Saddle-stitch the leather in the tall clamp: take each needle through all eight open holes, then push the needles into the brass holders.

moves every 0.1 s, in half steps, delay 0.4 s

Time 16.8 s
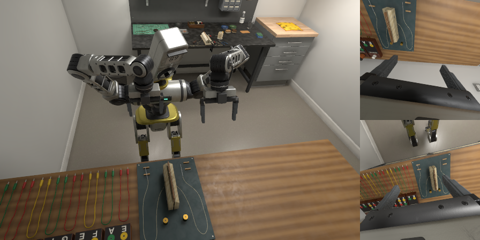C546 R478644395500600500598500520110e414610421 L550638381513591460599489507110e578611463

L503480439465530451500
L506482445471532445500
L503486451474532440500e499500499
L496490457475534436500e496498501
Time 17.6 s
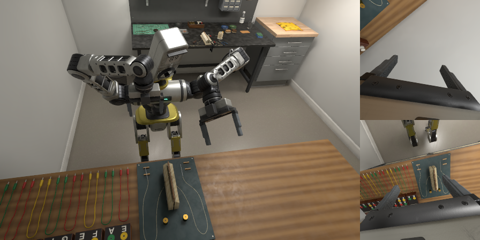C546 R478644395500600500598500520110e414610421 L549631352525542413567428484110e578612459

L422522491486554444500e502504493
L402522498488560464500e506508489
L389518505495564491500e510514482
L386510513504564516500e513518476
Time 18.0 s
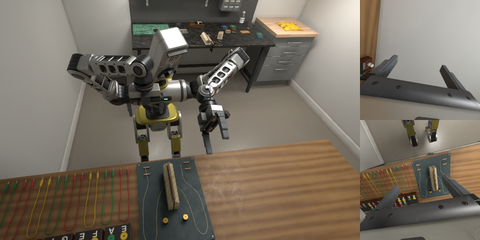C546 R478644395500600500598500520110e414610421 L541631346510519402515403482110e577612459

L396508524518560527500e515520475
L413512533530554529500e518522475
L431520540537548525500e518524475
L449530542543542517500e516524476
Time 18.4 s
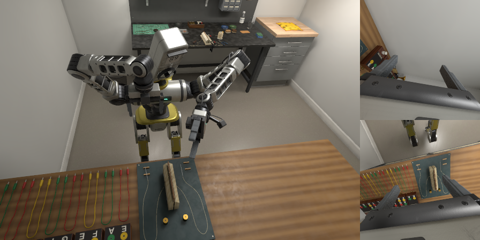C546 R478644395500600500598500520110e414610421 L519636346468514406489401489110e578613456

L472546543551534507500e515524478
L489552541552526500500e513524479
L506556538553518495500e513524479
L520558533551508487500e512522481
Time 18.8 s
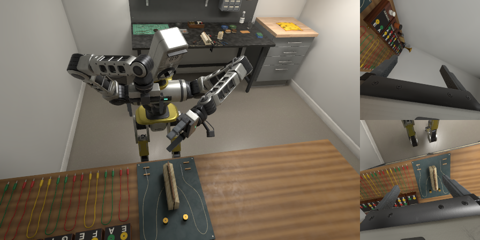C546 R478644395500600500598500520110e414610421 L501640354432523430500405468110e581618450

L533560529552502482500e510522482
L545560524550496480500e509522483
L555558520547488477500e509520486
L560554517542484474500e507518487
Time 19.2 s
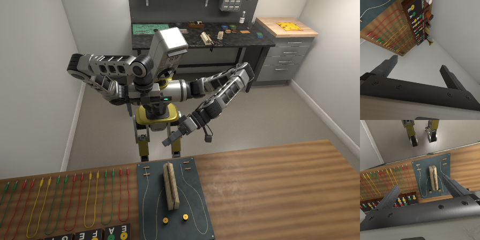C546 R478644395500600500598500520110e414610421 L500652363423547457491425434110e584623446

L563548515539480474500e507516487
L565542513536478474500e506516489
L565536511532476476500e506516489
L561532509528476477500e505514490
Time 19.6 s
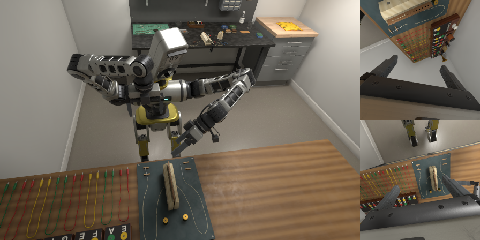C546 R478644395500600500598500520110e414610421 L511665368434571475486456412110e586627442

L556526507523476478500e503512492
L552520506519478479500e503510494
L547518506516480482500e503510494
L539514507513482485500e503508494
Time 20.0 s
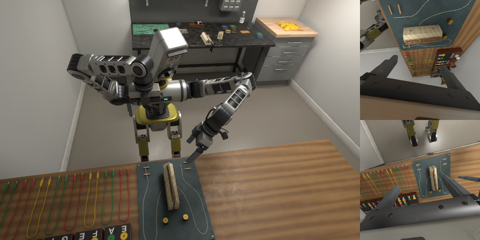C546 R478644395500600500598500520110e414610421 L525674370453587486496482402110e588631440

L532508505510486488500e502506496
L523506504507490490500e500504497
L513506502504494493500e500502497
L506502500503496497500
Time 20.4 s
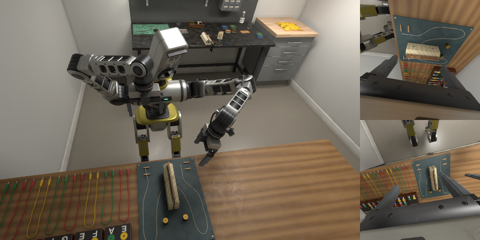C546 R478644395500600500598500520110e414610421 L536678372468594492511496401110e589634439

hold
L500500500500500500500
hold
hold
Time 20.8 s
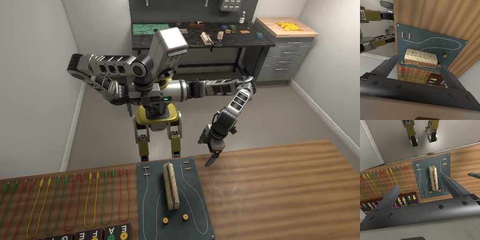C546 R478644395500600500598500520110e414610421 L541680372475597495518500402110e589635438

R500510497500500500460 L496504498498500504460
R500524494500498500460 L492510497498500510460
R498546489500498500460 L482518492497500520460
R496568484500498500460 L475526488495500530460
R495590477500496500500e482520478 L468536483493500539460
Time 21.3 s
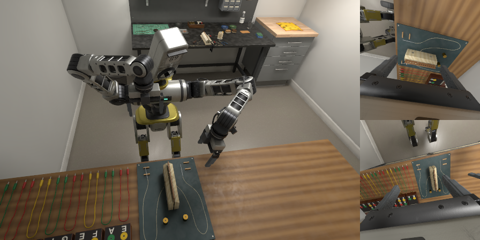C546 R478644395500600500598500520105e414610421 L541680372474596495518500402109e589635438

R497604473500496500500e485522475 L462544480491502546484
R497610473500496500500e487528468 L458546479490502551500
R494612473500496500500e491532464 L458544479490500551500
R494612473500496500500e495534463 L462544483492498544500
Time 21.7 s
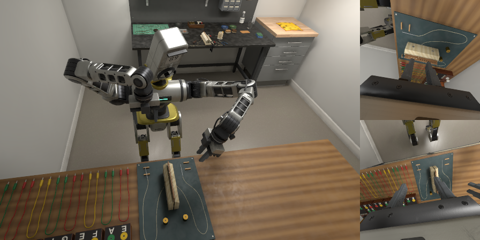C546 R478657392500600500598500522070e412613418 L536684370458590492518500402017e593640438

R495612472500496500500e501534463 L467546485493498534500
R495612472499494499500e507534463 L466554488495500521500
R494612473e508536462 L466562490
R495610477500496500500e514540462 L473550495499500501500
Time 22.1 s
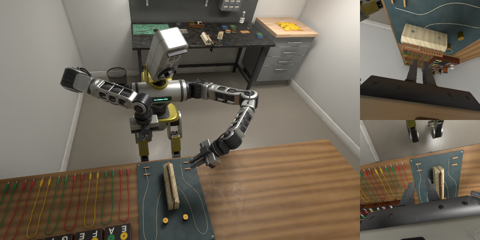C546 R477681386500600501597500525030e409619411 L527694366428568487518500402014e599654437

R496606481500496500500e511550459 L483534499
R499592487e504554461 L494516500
R499574493e505544470
R499552499e505530482 L500500500
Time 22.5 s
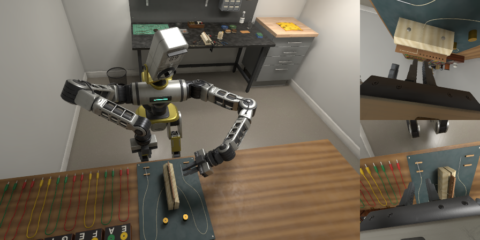C546 R475706380500600500596500528030e410627403 L520707364420558485518500402014e600665434

R500530500e502522487
R500514500e499512493
Re499504499
hold
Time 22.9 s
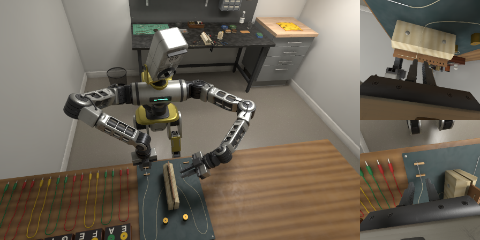C546 R475725378500600500596500529030e412638394 L518710363420558485518499402014e599667433

hold
R503506494500500500484
R505516487
R506528480
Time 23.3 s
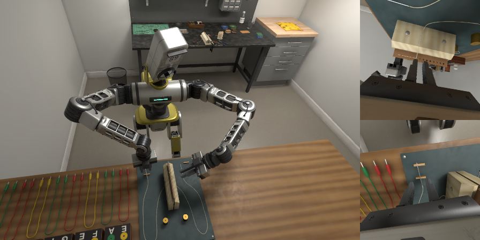C546 R475728378500600500596500529030e412641393 L518710363420558485518500402014e599667433

R508534479e512532483
R506532486499498501500e506534483
R503528492e502528487
R502522496
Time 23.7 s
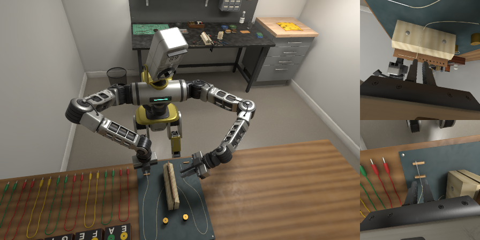C546 R476731376500600500596500529014e413642392 L518710363420558485518499402014e599667433

R500518500
hold
hold
R500500500
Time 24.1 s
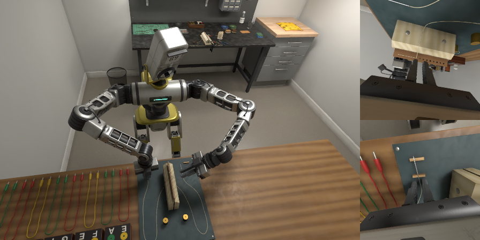C546 R477737373500600500595501530014e415648389 L518710363420558485518499402014e599667433

hold
R500500500500500500486
hold
hold
hold
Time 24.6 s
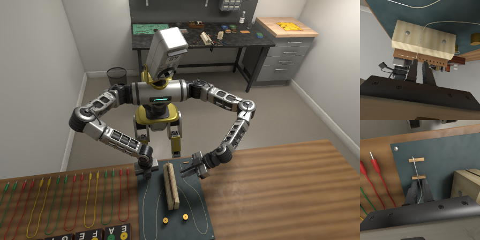C546 R477739373500600500595500530014e415650388 L518710363420558485518500402014e599667433

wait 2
R500488500 L499502499
R500476500500502500500 L497504500
R500460497500504500500 L494504500
R502448496500510500500 L493506498
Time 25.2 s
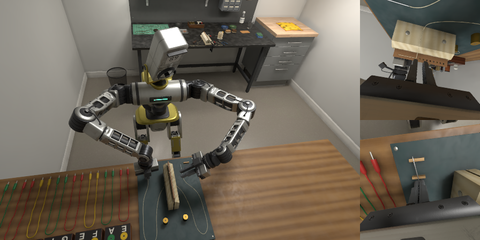C546 R477739373500600500595500530001e415650388 L518710363420558485518499402014e599667433

R503450489500530500500 L490510495
R503464483500550500500 L489514497
R506474478500564500500e511480506 L486514497
R506480475500570500500e517480506 L484512498
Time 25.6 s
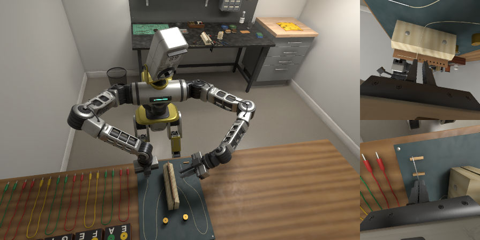C546 R477732373500600499596501528001e414647389 L517710363420558485518500402014e599667433

R506482475500572500500e515484505 L486510497
R505484473500572500500e514486503 L486508497
R505482473500572500500e517486503 L489506497
R506482475500572500500e511496500 L490506498
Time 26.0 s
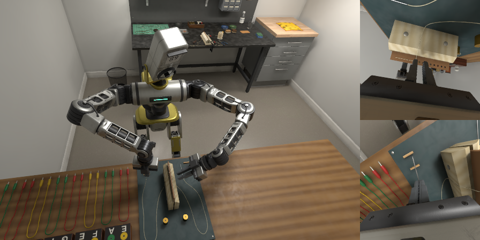C546 R478725369500600500599500488001e415643391 L515713363420558485518499402014e597668431

R506482475500572500500e506504497 L490506498
R506484475499572499500 L490504498
R506484478500570500500 L493504498
R511484479500564500500
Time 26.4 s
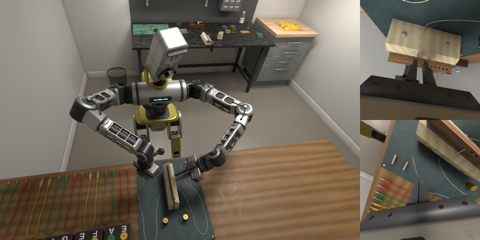C546 R479721363499600500578501438001e418639392 L512715362420558485518500402014e596669429

R524490488500544500500
R537494498499524501500
R537498504499510501500
R527500505
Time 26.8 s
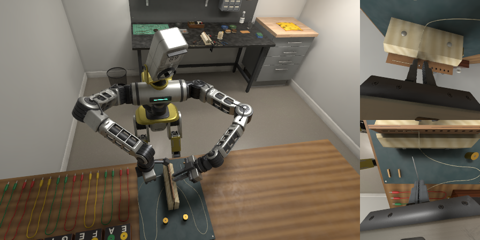C546 R481717358500600501535501406001e421639391 L510716362420558485518500402014e595670428

R514500503
hold
R500500500
hold
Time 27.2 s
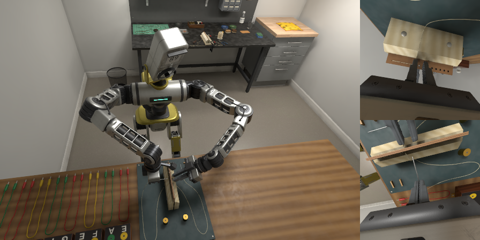C546 R488716357499600500518500402001e428639391 L510716362420558485518500402014e595670428

hold
R503500500
R507500502
R510502502
R510500502
R510500502
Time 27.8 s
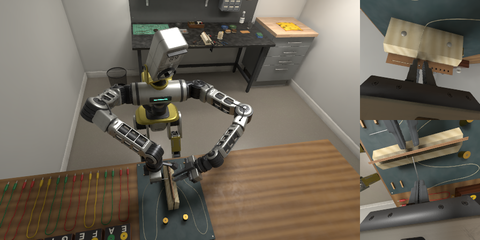C546 R489716358499600500519500402001e429639391 L510716362420558485518499402014e595670428

R510500502
R511500503
R510500502
R510500502
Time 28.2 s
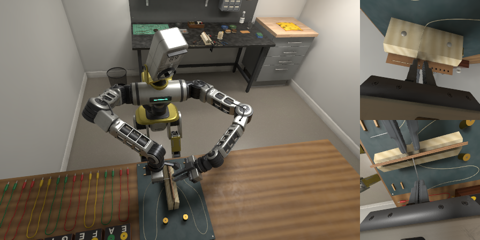C546 R491716358499600500519500402001e431639391 L510716362420558485518499402014e595670428

R510500502
R510500502
R510500502
R510500502
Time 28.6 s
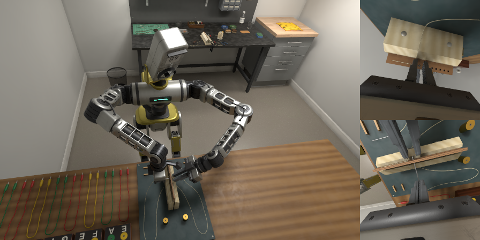C546 R493716358499600500519500402001e432639391 L510716362420558485518499402014e595670428

R510500502
R510500502
R507500502
R504500502
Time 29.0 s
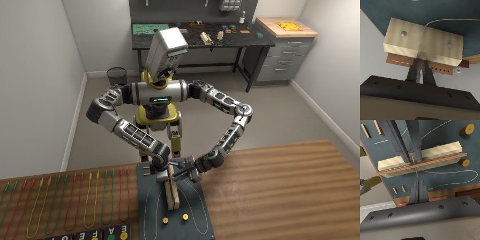C546 R495716359499600500519500402001e434640390 L510716362420558485518499402014e595670428

hold
hold
hold
L500500500500500500486
